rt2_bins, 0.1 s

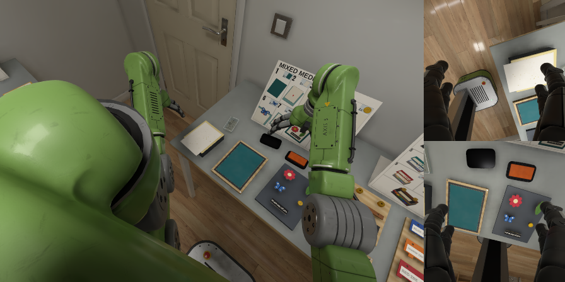R 569 76 1026, 6 9 -99, 21 -97 -7, 126, tips 18 -74 147, 18 74 147, -18 74 147, -18 -74 147. L 363 510 986, 8 4 -100, 93 -37 6, 126, tips 18 74 147, 18 -74 147, -18 -74 147, -18 74 147. Base. Head 39 56. Camera 89 44 1577, 44 35 -83, 63 -78 0

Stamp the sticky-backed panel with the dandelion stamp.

0 128 128 128 128 128 128 0 128 128 128 128 128 128 128 128 128 128 128 128 128 128 128 128 128 128 0 128 128 128 128 128 128 128 128 128 128 128 128 132 148 132 128 128
